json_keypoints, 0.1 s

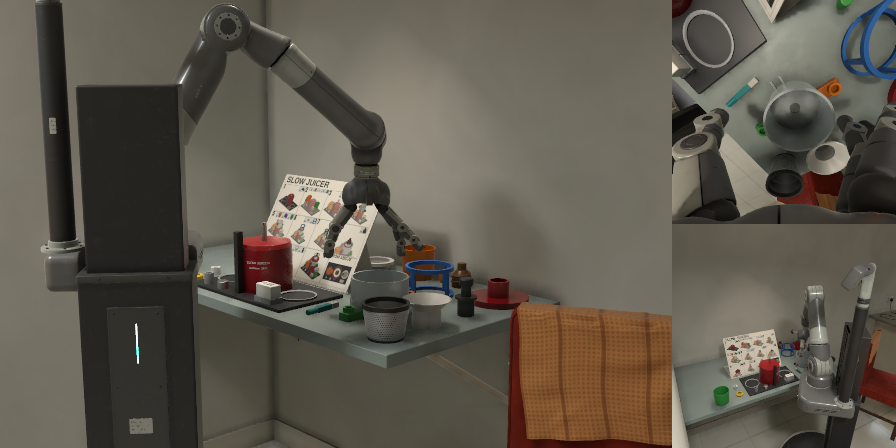R 187 -489 891, 7 1 -100, 3 -100 0, 151, tips 0 -88 176, 30 125 157, 0 86 178, -30 125 157. Base. Camera -1870 -289 1317, 98 -6 -17, -6 -100 -1
{"arm": {"points": [177.8, -490.2, 1010.4, 183.7, -403.8, 891.1, 189.5, -574.8, 890.3], "thumb": [0.0, -88.5, 175.5], "index": [30.3, 124.6, 157.2], "middle": [0.0, 85.9, 178.1], "ring": [-30.3, 124.6, 156.9]}, "base": [0.0, 0.0, 0.000]}

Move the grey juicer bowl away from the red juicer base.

{"arm": {"points": [173.0, -498.4, 1007.1, 174.5, -412.5, 887.2, 184.8, -583.8, 887.4], "thumb": [0.0, -88.6, 175.4], "index": [30.3, 124.9, 156.9], "middle": [0.0, 85.8, 178.3], "ring": [-30.3, 125.0, 156.7]}}
